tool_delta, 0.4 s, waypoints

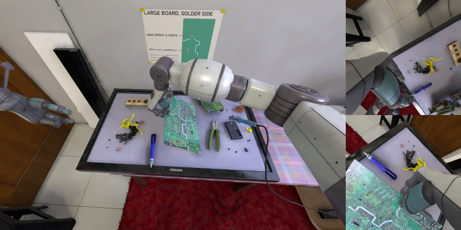R -35 563 460, 46 88 10, -88 47 -8, 0, tips 22 53 152, 31 70 154, 6 70 154. L -420 434 332, 92 40 2, 40 -92 0, 26, tips 21 -24 154, 22 -87 155, 8 -54 93. Base. Head 0 52. Camera 1315, 0 78 62, 100 0 0

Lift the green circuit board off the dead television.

R502440486468498503500t503525488i498483493m500491496 L504481550499498496489t500493500i501507500m500500499 B500500500
